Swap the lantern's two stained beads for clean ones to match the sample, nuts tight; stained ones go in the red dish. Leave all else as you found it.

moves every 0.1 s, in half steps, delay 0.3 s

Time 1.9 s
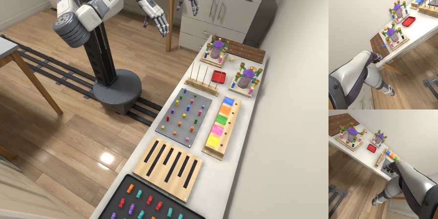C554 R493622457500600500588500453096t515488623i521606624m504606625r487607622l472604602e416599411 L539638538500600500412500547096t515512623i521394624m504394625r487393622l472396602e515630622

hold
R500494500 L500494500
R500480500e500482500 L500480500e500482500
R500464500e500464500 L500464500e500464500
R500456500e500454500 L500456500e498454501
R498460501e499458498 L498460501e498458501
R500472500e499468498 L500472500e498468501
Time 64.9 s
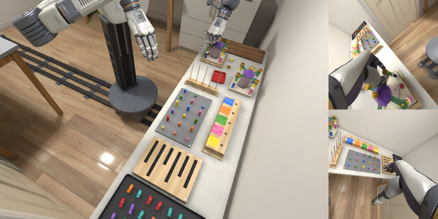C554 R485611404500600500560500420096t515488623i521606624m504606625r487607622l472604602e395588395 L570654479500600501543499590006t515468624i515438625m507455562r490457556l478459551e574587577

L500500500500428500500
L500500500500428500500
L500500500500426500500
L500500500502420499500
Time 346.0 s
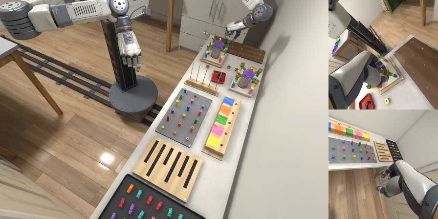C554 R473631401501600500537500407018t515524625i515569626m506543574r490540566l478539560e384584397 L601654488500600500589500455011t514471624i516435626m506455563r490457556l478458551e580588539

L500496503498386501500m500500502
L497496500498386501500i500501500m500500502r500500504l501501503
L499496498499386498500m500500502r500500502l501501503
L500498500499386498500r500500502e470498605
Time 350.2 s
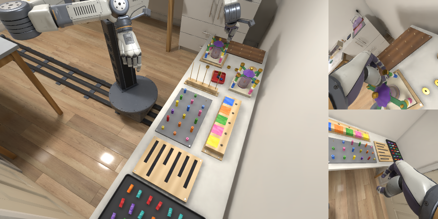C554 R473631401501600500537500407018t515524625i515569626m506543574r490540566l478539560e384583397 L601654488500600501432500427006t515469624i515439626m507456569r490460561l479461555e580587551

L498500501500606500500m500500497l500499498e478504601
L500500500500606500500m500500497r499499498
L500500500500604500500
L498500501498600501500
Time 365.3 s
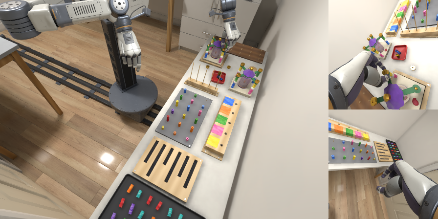C554 R473631401501600500537500407018t515524625i515569626m506543574r490540566l478539560e384583397 L590654468500600500474500597007t517470624i516440625m507455563r490457556l478459551e577582569

L500502497500574500500
L500502497500586500500t498483495
L499502498500600500500
L499502498501606502500e508510410
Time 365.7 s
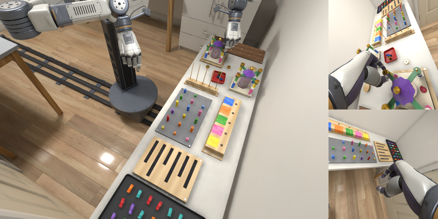C554 R473631401501600500537500407018t515524625i515569626m506543574r490540566l478539560e384583397 L590654467500600500522500598007t517470624i516440625m507455563r490457556l478459551e578585565

L499502498503608500500
L499502498502608499500
L499502498502608499500e492508392
L499502498503608500500
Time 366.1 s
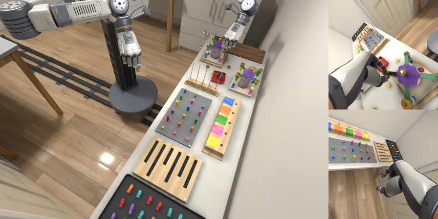C554 R473631402500600500537500407018t515524625i515569626m506543574r490540566l478539560e384583397 L590654467500600499580500561007t517469624i516439625m507455563r490457556l478459551e580588548

L499500498504608499500e479498402
L498502501503608498500
L498500501503606498500
L500500500504592499500e482490451
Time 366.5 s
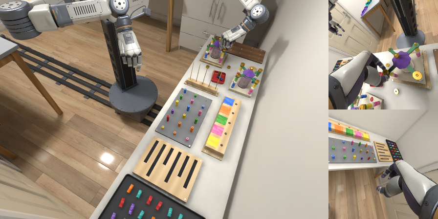C554 R473631402500600500537500407018t515524625i515569626m506543574r490540566l478539560e384584397 L590654468500600499599500489007t517469624i515439625m507455563r490457556l478459551e578589528

L499500498504570499500
L499500498502542499500
hold
hold
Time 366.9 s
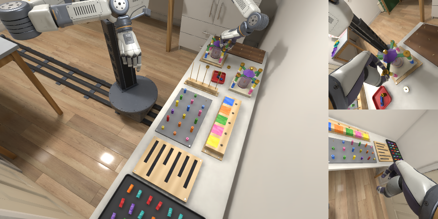C554 R473631401500600500537500407018t515524625i515569626m506543574r490540566l478539560e384584397 L590654468500600499570500428007t516469624i515439625m507455563r490457556l478459551e575587518

hold
hold
L499500498502494499500t499492498i501508498
L499500498502486499500t500501500i500501500
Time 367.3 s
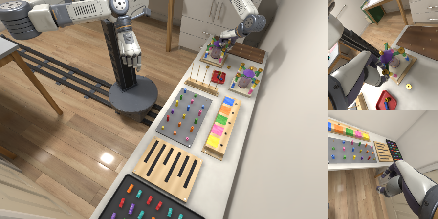C554 R473631401500600500537500407018t515524625i515569626m506543574r490540566l478539560e384584397 L590654468500600499561500421007t516469624i515439625m507455563r490457556l478459551e575587518

L500500500500468500500t500502500i500498500
L502498499500448500500t500504500i500496500e505502519
L503498500500422500500i500496500
L503496500500400500500
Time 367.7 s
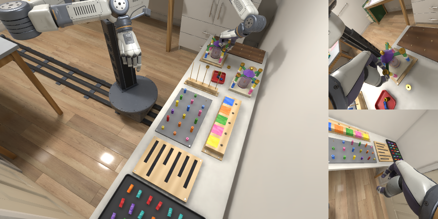C554 R473631401500600500537500407018t515524625i515569626m506543574r490540566l478539560e384584397 L589654468500600500566500425009t516471624i515438626m507455563r490457556l478459551e575588519

Re500500500 L502498503498388501500i500497500m500500502r500501502l500501502e521502582
L502496503498384501500t499500500m500501506r500500504l500502505
L501494502500386500500r500501504l500501504
L500496500500386500500t499500500m499500506r500503504e507492613
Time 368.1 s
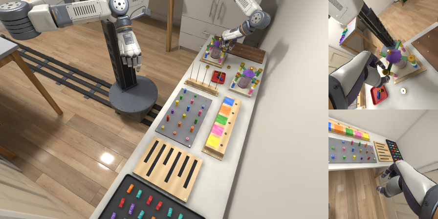C554 R473631401501600500537500407018t515524625i515569626m506543574r490540566l478539560e384583397 L590654467500600500597500476014t516474624i515434626m507455563r490457556l478459551e578589529

L500498500497386500500m499500503r500503504l501501503
L500498503497386500500r500501505e494486609
L498498501497396500500m500500502l501501503
L498498501497408500500m500500502r500500502e487476568
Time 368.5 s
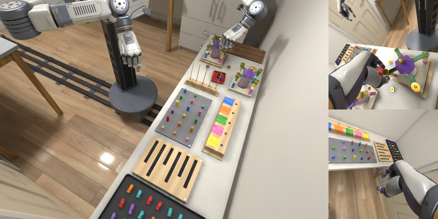C554 R473631401501600500537500407018t515524625i515569626m506543574r490540566l478539560e384583397 L590653467500600501584499554015t515474624i515432626m506456570r490460562l478460555e580587552

L498500501499418498500m500500502r500500501
L499500498500426500500m500500502l500500501
L499500498498434501500
L498500501498434501500
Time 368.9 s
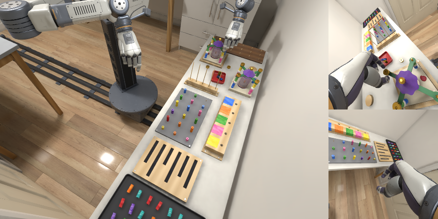C554 R473631401501600500537500407018t515524625i515569626m506543574r490540566l478539560e384583397 L590653468500600501527499596015t515474624i515432626m506456572r490460566l479461559e577583567

L498502501500434500500m500500501e498500507
L499500498500432500500
L502500499500430500500
L502498499500424500500
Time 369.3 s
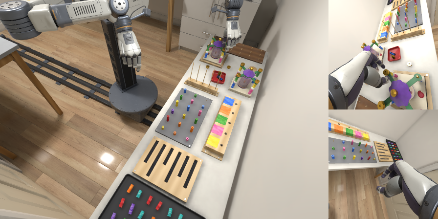C554 R473631401500600500537500407018t515524625i515569626m506543574r490540566l478539560e384583397 L590653468500600500478500598015t515474624i515432626m506456573r490460566l479461560e576581570

L502500499500414500500
L502500499500406500500e511488433
L502502499500396500500
L500502497502390499500e508488397
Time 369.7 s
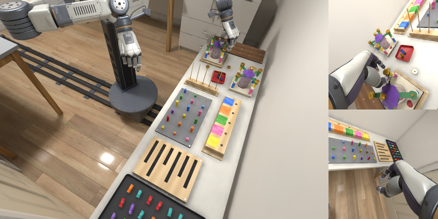C554 R473631401501600500537500407018t515524625i515569626m506543574r490540566l478539560e384584397 L590653468500600500432499574015t515474624i515432626m506456574r490460566l479461560e578581565

L500504497502384499500
L499504498502384499500e495494390
L498504501501384502500
L500502500501390502500
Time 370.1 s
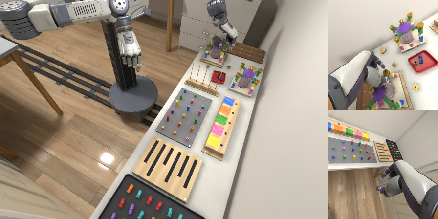C554 R473631401500600500537500407018t515524625i515569626m506543574r490540566l478539560e384583397 L590653468500600499400500508015t515474624i515432626m506456574r490460566l479461560e579580546

L500504500501406502500
L498504501501430502500e490512452
L498502501501462502500
hold
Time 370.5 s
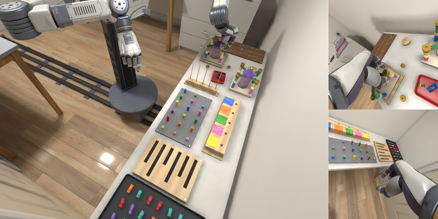C554 R473631401500600500537500407018t515524625i515569626m506543574r490540566l478539560e384583397 L590654468501600499425500434015t515474624i515432626m506456574r490460566l479461560e578582528

hold
hold
Lt500499500i500502500
Lt500496500i500506500
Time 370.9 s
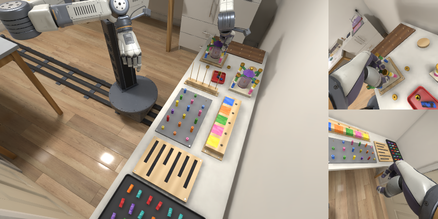C554 R473631401500600500537500407018t515524625i515569626m506543574r490540566l478539560e384583397 L590654468500600500443500418015t515474624i515432626m506456574r490460566l479461560e577583525

hold
Lt500496500i500506500
Lt500496500i500502499
Lt499500500i500503499
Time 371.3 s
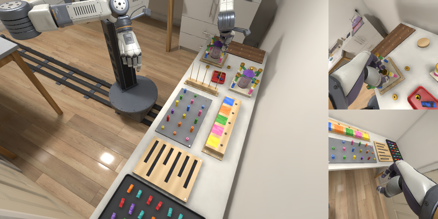C554 R473631401500600500537500407018t515524625i515569626m506543574r490540566l478539560e384583397 L590654468500600500442500418010t515471624i516436626m506456574r490460566l479461560e577583525

Lt500494498i501509497m500500499r500500499l500499499
Lt501488496i502515495m500500497r500500497l501500497
Lt502484495i503519494
L500500500500514500500m500500497r500500497l501500497
L499500498500538500500i503517494m500500497r500500497l501500497
L499500498500566500500t501487496i503514495m500500497r500500497
L500500500500588500500t500489497i502513496m500500497r500500497l500500498e510482558
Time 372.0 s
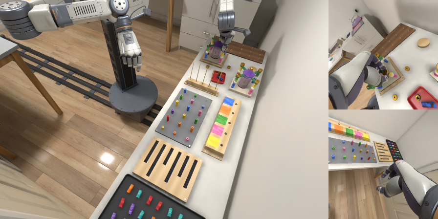C554 R473631401500600500537500407018t515524625i515569626m506543574r490540566l478539560e384583397 L590654468500600500442500419007t515469624i515439625m506456572r490460563l479461557e577582526

L500500500500600500500t500487496i502514495m500500497r500500497l500500498
L500500500500606500500t500492498i501509497m500500497l500499498
L500500500500606500500t500493498i501508498m500500497r500499498e506496599
L498500501500606500500t500491498i501510497m500500497l500499499
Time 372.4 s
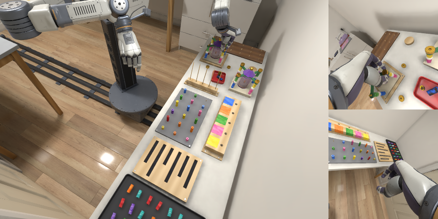C554 R473631401501600500537500407018t515524625i515569626m506543574r490540566l478539560e384583397 L590654468500600500409500458007t516469624i516439625m506456568r490460560l479461554e579580537

L498500501498606501500t500489497i502512497m500500497l500499499
L498500501498606501500t500487496i502514495r499499499e490510591
L501500502497598500500t500486496i503516495l500499499
L501500502498586501500t500485495i503518493m500499500r499499499
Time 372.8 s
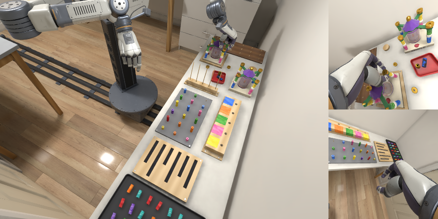C554 R473631401501600500537500407018t515524625i515569626m506543574r490540566l478539560e384583397 L590654467500600501409499541007t516469624i515438626m507455564r491459558l479460552e579581557

L501500502500580500500i503517494r500499499
L501500502500574500500r500498499
L504500502498566501500
L504500502500562503500
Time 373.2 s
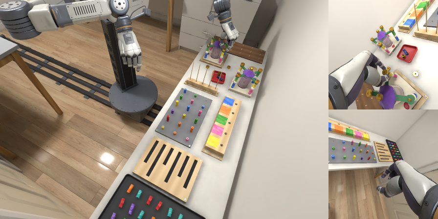C554 R473631401501600500537500407018t515524625i515569626m506543574r490540566l478539560e384583397 L590654468500600501447499585007t516469624i516439626m507455563r490459557l478459551e577582569

L503500500501564502500
L503500500501568502500
L502500499500570503500
L502500499500578503500
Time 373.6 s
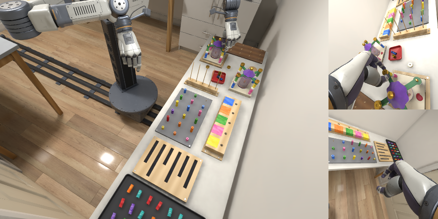C554 R473631401501600500537500407018t515524625i515569626m506543574r490540566l478539560e384583397 L590654468501600501493500600007t516469624i516439626m507455563r490457556l478459551e577583569

L502500499501592502500e511510436
L502500499501602502500
L502500499501606502500
L502500499500606503500e502508395
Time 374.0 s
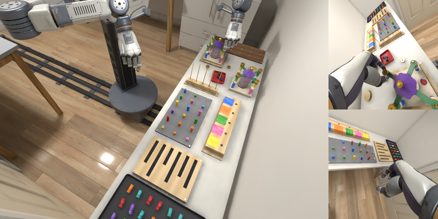C554 R473631401501600500537500407018t515524625i515569626m506543574r490540566l478539560e384583397 L590654468501600500546499589007t516469624i516439626m507455563r490457556l478459551e579586560

L500500500501606502500
L500500500503608500500
L502500499503606500500
L500500497503606500500e479498408
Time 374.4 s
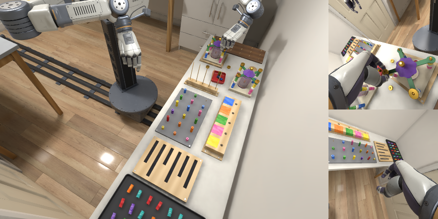C554 R473631401500600500537500407018t515524625i515569626m506543574r490540566l478539560e384583397 L590654468501600499594500533007t516469624i516439626m507455563r490457556l478459551e580588540

L500500497503606500500
L502498499503596500500
L500500497503580500500e485488461
L500500497503552500500
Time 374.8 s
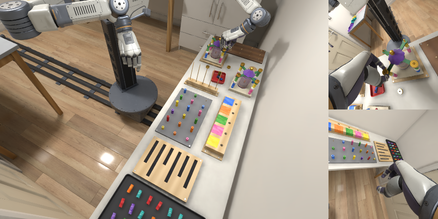C554 R473631401500600500537500407018t515524625i515569626m506543574r490540566l478539560e384583397 L590654468500600499591499459007t516469624i516438626m507455563r490457556l478459551e576589523

L500498497502524499500
hold
hold
Lt499486496
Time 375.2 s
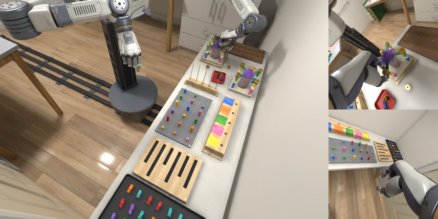C554 R473631401501600500537500407018t515524625i515569626m506543574r490540566l478539560e384583397 L590654468500600500561500421007t516468624i516438626m507455563r490457556l478459551e575587518

L499500498502492499500t499493498i501508497
L500500497500484500500t501500500i500499500
L500498497501468502500t501502500i500498500
L499496498501448502500t501505500i500496500
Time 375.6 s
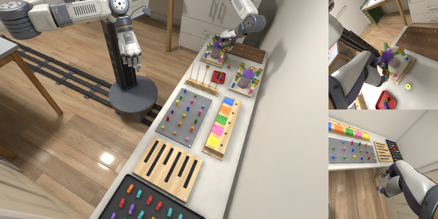C554 R473631401501600500537500407018t515524625i515569626m506543574r490540566l478539560e384583397 L590654468500600500560500420007t516468624i516438626m507455563r490457556l478459551e575587518

L499496498500420500500t500504500e511506537
L500498500500398500500t500501500
Re500498500 L500498503500388500500t499500500i500498500m500501504r500500503l501502502e521500582
L500498503498388501500t499501501m500501506r500501504l500502505
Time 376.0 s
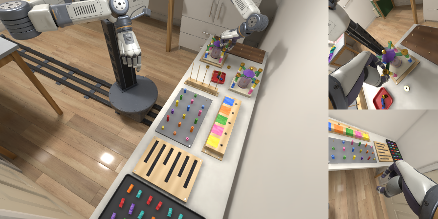C554 R473631401501600500537500407018t515524625i515569626m506543574r490540566l478539560e384583397 L590654467500600500581500441012t517472624i515434626m507455563r490457556l478459551e576588521

L501494502498386501500m500500506r500504505l500501504e515494607
L498496501498386501500m500499504r500502505l500501503
L498498501498384501500m500500502r500500504l500499503e500490617
L498498501498388501500m500500502r500499503
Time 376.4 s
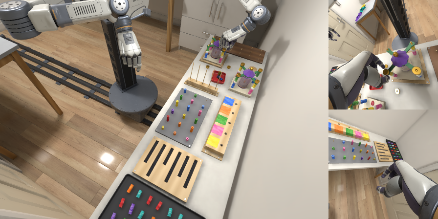C554 R473631401501600500537500407018t515524625i515569626m506543574r490540566l478539560e384583397 L590654468501600500599499516014t516473624i515432626m507456567r490458559l478461554e580588540

L498498501498398501500m500500502r500500502l500500503e489486590
L497500500499408498500r500500502e487476568
L497500500499418498500m500500502
L497500500498426501500r500500501l501500501
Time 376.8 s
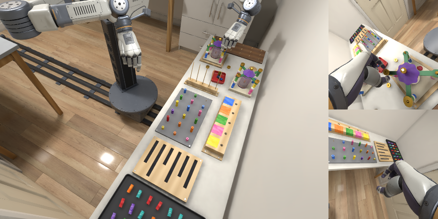C554 R473631401501600500537500407018t515524625i515569626m506543574r490540566l478539560e384583397 L590653468500600501556499583015t516474625i515432626m507455571r490459564l478460558e579586561

L499500498498432501500
L500500500500434500500m499501501
L500500500500434500500
L500500500500432500500m500501501
